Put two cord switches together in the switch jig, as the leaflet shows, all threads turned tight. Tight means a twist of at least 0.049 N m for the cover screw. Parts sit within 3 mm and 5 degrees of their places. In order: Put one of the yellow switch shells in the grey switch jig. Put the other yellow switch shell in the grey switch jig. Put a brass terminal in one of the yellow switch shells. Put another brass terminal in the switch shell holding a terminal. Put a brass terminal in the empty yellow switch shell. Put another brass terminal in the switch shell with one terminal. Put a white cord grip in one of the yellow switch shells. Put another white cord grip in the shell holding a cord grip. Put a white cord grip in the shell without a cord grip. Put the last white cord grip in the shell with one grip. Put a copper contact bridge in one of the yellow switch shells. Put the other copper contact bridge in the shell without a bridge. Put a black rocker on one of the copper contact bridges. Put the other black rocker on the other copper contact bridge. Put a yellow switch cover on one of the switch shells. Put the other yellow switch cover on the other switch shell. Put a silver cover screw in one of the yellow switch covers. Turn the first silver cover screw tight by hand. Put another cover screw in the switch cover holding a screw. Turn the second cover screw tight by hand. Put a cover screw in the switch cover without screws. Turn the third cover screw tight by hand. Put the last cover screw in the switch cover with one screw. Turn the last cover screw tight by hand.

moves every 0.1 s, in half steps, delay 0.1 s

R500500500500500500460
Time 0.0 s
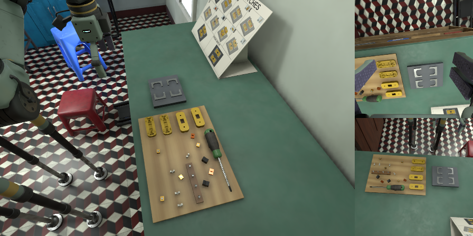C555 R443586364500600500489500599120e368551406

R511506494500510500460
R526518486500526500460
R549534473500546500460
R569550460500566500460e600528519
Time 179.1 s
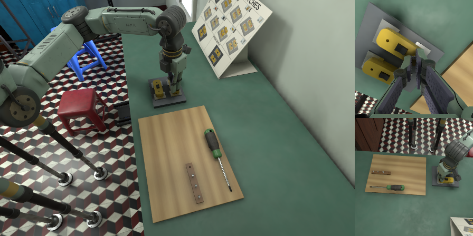C555 R493624378500600500573500432007e411580412

hold
R500502500500490502500
R502502500500450502500e500484498
R504502499500406500500
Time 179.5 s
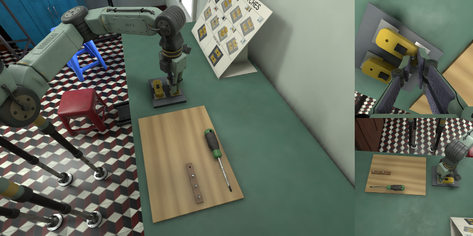C555 R493624378500600500576500435012e411579411

R505502497500382500500e503480496
R507504497500384500488
R504504499500424500500
hold
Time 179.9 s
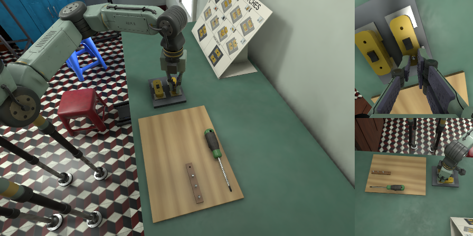C555 R494624378500600500600500506011e411576411

R502502500500494500500
hold
hold
hold
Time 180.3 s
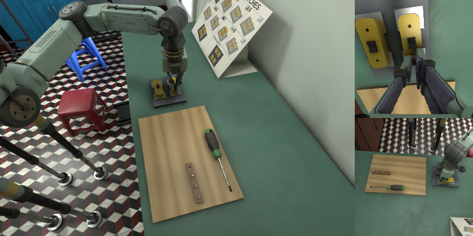C555 R494624377500600500599500512006e412576411

hold
R500502500500508500500
R498502500500548500500e498506502
R496502501500594500500
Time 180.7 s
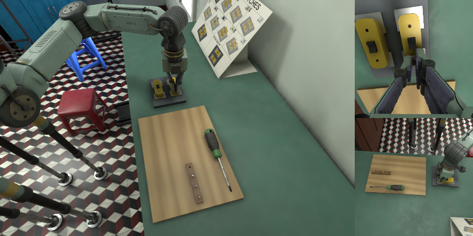C555 R494624377500600500600500508005e412577411

R494502501500618500500e495514503
R493502503500616500500
R495502503500578500500
R500502502
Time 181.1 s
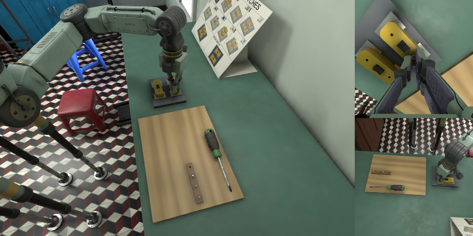C555 R493624378500600500578500437006e411580412

hold
hold
R500502500500502500510
R500502500500502500506
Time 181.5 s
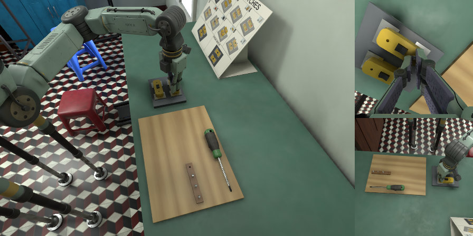C555 R493624378500600500573500432006e411580412

R500502500500500500500
hold
R500502500500474500500e498492500
R502502498500428500500
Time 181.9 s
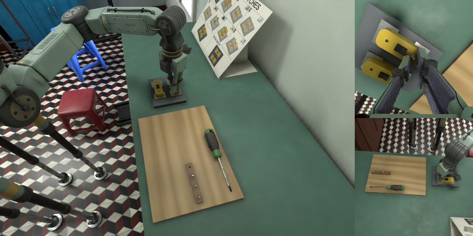C555 R493624378500600500574500432012e411579412

R504504499500390500500e503480496
R507504497500376500500
R507504497500402500488
R504504499498448500500
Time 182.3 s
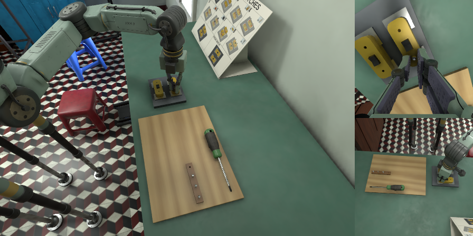C555 R494624378500600500600500499012e412576411

R502502500
hold
R500502500
hold
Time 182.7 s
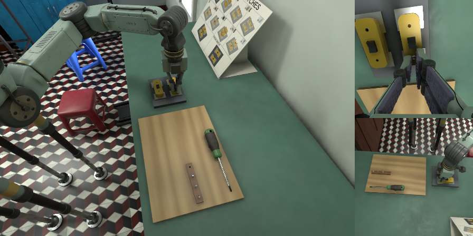C555 R495624377500600500599500512006e412577411

hold
hold
R498502500500526500500e498494500
R496502499500572500500
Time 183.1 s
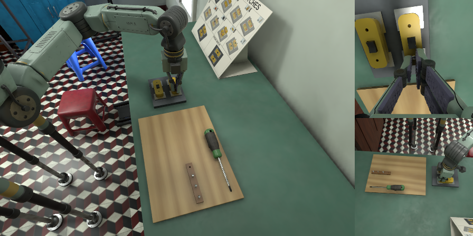C555 R495624377500600500599500511006e411576411

R494502501500610500500e495512503
R495502503500624500500
R495502503500600500500
R498502502500552500500
